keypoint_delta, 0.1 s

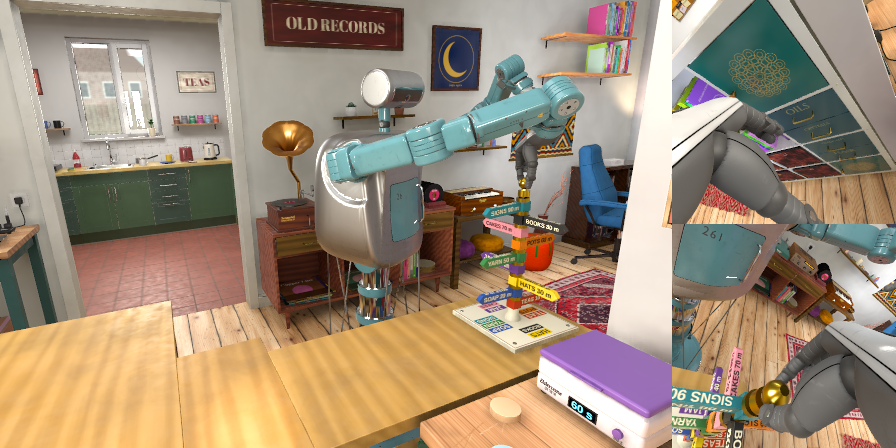R 464 171 974, 0 100 0, 6 0 100, 13, tips 16 26 124, 16 64 125, 7 44 72. L 638 64 1281, 0 100 0, -81 0 59, 96, tips 15 12 123, 21 -106 124, 4 -106 125. Base. Camera 559, -1 26 97, 100 3 0

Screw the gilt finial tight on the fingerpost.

R499500499496499514506499486t502522493i504478491m500500497 L499500500 B500500500
